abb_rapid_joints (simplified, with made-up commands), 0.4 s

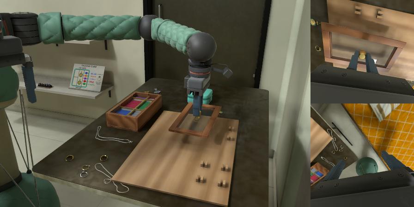R joints 100 34 -86 100 99 -98 67, 773 -67 246, 0 0 -100, 0 -100 0, 110. L joints 88 61 -88 90 89 -90 53, 831 482 77, 0 0 -100, 40 -92 0, 22. Torso joints 492. Camera 1320 -184 441, -66 64 -38, 70 72 -1
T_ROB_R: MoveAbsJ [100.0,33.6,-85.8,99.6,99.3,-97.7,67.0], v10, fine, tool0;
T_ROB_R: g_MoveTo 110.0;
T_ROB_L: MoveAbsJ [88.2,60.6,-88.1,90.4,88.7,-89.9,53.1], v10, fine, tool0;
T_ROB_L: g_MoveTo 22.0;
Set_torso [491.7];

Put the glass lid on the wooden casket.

T_ROB_R: MoveAbsJ [99.9,33.5,-85.8,99.6,99.2,-97.7,67.0], v10, fine, tool0;
T_ROB_L: MoveAbsJ [90.0,65.9,-86.5,101.6,90.3,-92.9,58.9], v200, fine, tool0;
T_ROB_L: g_MoveTo 13.5;
